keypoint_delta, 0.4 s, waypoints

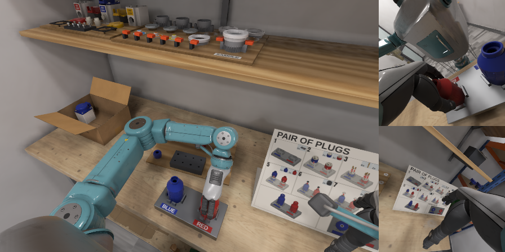R 267 327 122, 1 99 14, 80 -10 60, 96, tips 15 -12 123, 21 106 124, 4 106 125. L 64 568 291, 0 100 0, 27 0 96, 59, tips 16 -9 124, 21 -83 125, 4 -82 126. Base. Camera 668, 0 65 76, 100 0 0

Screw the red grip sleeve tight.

R499500499501500502501498502 L500500498435500496565500504t500502500i500497500m500496500 B500500500
